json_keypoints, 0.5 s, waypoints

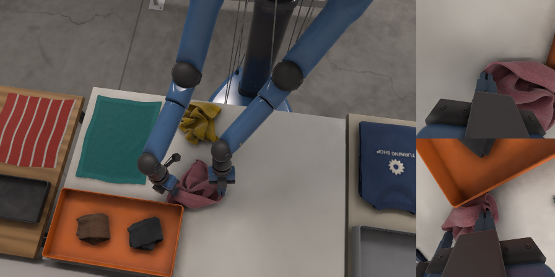R 678 -295 873, 21 29 -93, -29 -90 -34, 3. L 651 -114 861, 46 8 -88, 17 -99 0, 4. Base. Camera 833 -124 2039, -31 -6 -95, -14 99 -1
{"right": {"points": [653.0, -329.3, 984.8, 681.4, -284.5, 876.6, 674.8, -305.1, 868.8]}, "left": {"points": [595.6, -123.7, 966.8, 653.2, -126.0, 860.9, 649.2, -102.7, 860.8]}, "base": [0.0, 0.0, 0.000]}

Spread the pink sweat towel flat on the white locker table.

{"right": {"points": [653.0, -327.8, 1001.6, 680.9, -284.4, 892.8, 675.1, -302.3, 886.0]}, "left": {"points": [596.1, -120.4, 982.9, 652.2, -121.0, 876.4, 648.8, -101.3, 876.4]}, "base": [0.0, 0.3, 0.000]}
